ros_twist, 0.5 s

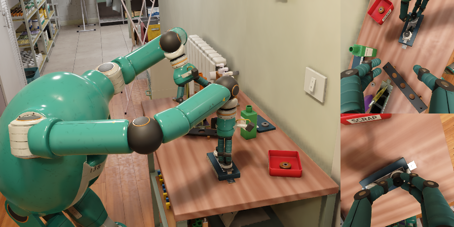R 566 51 59, 0 0 -100, 5 -100 0, 13, tips 0 -16 145, 12 14 146, -12 14 146. L 443 200 170, 40 -3 -91, -65 -72 -26, 69, tips 0 44 146, 12 -43 146, -12 -43 147. Base. Camera 752 -947 688, -31 85 -42, 95 31 -6

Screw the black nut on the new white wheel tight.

right_twist: {linear: {x: 0.001, y: 0.000, z: 0.000}, angular: {x: 0.00, y: 0.00, z: -0.55}}
right_gripper: {position: 0.020}
right_thumb: {thumb_x: 0.000, thumb_y: -0.043, thumb_z: 0.016}
right_index: {index_x: 0.000, index_y: 0.034, index_z: 0.010}
right_middle: {middle_x: 0.000, middle_y: 0.035, middle_z: 0.011}
left_twist: {linear: {x: 0.000, y: 0.000, z: 0.000}, angular: {x: 0.00, y: 0.00, z: 0.00}}
left_gripper: {position: 0.070}
left_thumb: {thumb_x: 0.000, thumb_y: 0.000, thumb_z: 0.000}
left_index: {index_x: 0.000, index_y: 0.000, index_z: 0.000}
left_middle: {middle_x: 0.000, middle_y: 0.000, middle_z: 0.000}
cmd_vel: {linear: {x: 0.000, y: 0.000}, angular: {z: 0.000}}
